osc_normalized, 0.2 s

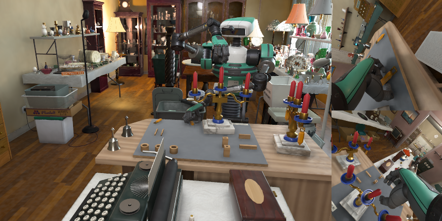R 529 -83 421, 5 3 -100, 90 42 6, 40, tips 15 20 124, 24 74 125, 6 74 125, -10 40 66, -21 39 60. L 474 -241 13, 33 7 -94, -27 96 -3, 20, tips 16 -22 106, 17 -71 108, 6 -43 74, -10 -40 66, -22 -39 59. Base. Camera 1972 -55 609, -92 -22 -32, -23 97 0

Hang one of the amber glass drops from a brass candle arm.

[0.000, 0.000, 0.000, 0.000, 0.000, 0.000, 0.17, 0.000, 0.000, 0.000, 0.000, 0.000, 0.000, 0.000, 0.000, 0.000, 0.000, 0.000, 0.000, 0.000, 0.000, 0.000, 0.000, 0.000, 0.000, 0.000, 0.000, 0.000, 0.69, 0.001, -0.026, -0.003, 0.008, 0.028, 0.001, 0.000, 0.000, 0.000, 0.000, 0.000, 0.000, 0.000, 0.000, 0.000, 0.000, 0.000, 0.000]
